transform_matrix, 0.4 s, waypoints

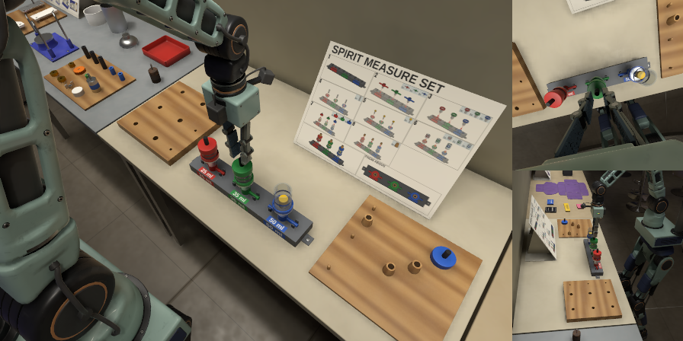R 438 27 1036, 0 0 -100, -13 -99 0, 23. Base. Camera 72 -305 1587, 48 39 -78, 56 -83 -6
matrix: 0.991 -0.133 0.001 0.438 -0.133 -0.991 -0.002 0.027 0.001 0.002 -1.000 1.036; gripper: 0.023
base: 0.000 0.000 0.000

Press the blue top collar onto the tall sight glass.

matrix: 0.991 -0.134 0.003 0.463 -0.134 -0.991 -0.003 -0.109 0.003 0.003 -1.000 1.045; gripper: 0.028
